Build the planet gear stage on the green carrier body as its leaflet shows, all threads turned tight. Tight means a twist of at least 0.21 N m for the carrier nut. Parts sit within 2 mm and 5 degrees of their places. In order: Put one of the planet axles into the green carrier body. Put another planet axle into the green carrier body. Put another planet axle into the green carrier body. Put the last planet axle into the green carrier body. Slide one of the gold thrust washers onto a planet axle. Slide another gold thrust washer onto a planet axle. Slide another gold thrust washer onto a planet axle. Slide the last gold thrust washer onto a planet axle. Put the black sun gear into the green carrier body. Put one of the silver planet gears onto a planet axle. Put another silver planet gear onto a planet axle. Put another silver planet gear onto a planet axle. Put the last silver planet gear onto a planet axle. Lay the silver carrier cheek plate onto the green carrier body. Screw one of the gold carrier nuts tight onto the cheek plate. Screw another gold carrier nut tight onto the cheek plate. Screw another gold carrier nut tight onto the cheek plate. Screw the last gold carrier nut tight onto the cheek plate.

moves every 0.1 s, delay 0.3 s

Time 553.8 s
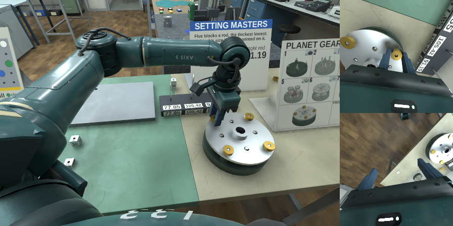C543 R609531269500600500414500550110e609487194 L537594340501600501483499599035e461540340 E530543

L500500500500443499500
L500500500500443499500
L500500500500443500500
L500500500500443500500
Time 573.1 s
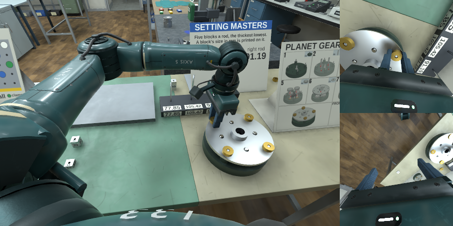C543 R609532269500600500414500550110e609487194 L537597340501600500484500599026e461542340 E530543

hold
hold
L499501500500488500500
L499501500500467500500
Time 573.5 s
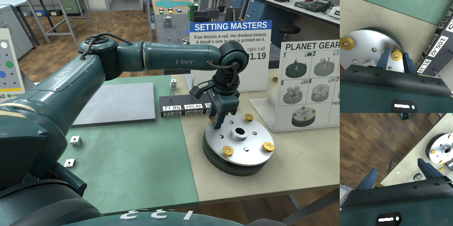C543 R609532269500600500414500550110e609487194 L538597340501600501485500599037e461542340 E530543

L500501500500452500500
L501501500500447499500
L501501500500446499500
L500501501500446500500
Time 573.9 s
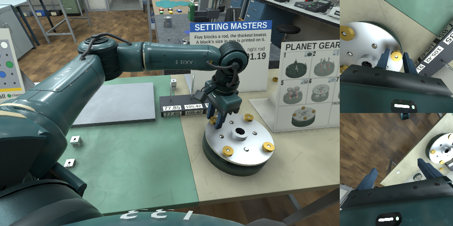C543 R609532269500600500414500550110e609487194 L537597340501600501455500589037e461542340 E530543

L500500501500447500500
L500501501500447500500
L500501500500447499500
L500500500501446499500
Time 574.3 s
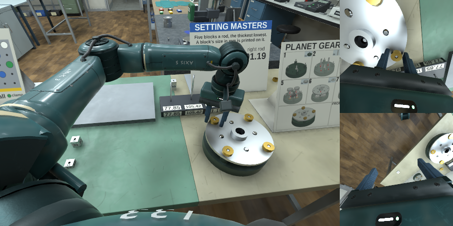C543 R609532269500600500414500550110e609487194 L537597340501600500405501531037e462543340 E530543

L500500500500446500500
L500501499500447500500
L500501500500447500500e501499500
L501501500500446499500
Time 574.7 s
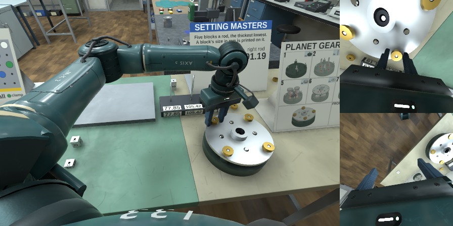C543 R609532269500600500414500550110e609487194 L537597340501600501411501455037e461544339 E530543

L501501500500446499500
L500501499500446499500
L501501500500447499500
L501500500501447500500
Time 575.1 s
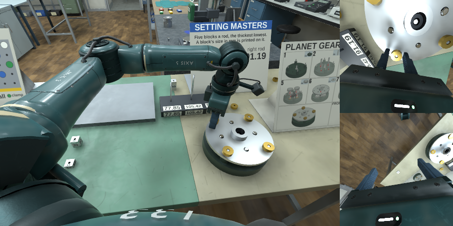C543 R609532269500600500414500550110e609487194 L537597340501600500469501405037e462544339 E530543

L501501500500446500500
L501501500500446500500
L500501501500446499500
L500500501501447500500
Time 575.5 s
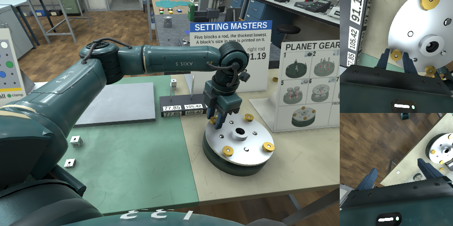C543 R609532269500600500414500550110e609487194 L537597340501600501545500411037e462545339 E531543

L500500501500447500500e501499500
L500501500500447500500
L500500501500458500500
L500501500500479500500
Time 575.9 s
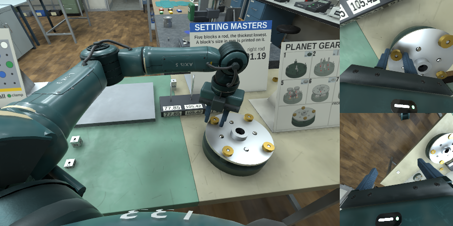C543 R609532269500600500414500550110e609487194 L537597340501600501595499468037e462546339 E530543

L500500500500494500500
hold
L500500500500500500481
hold
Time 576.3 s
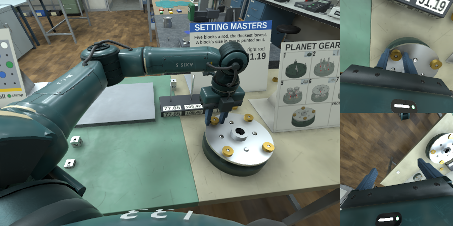C543 R609532269500600500414500550110e609487194 L537597340501600501599499516037e462546339 E530543

hold
hold
hold
hold
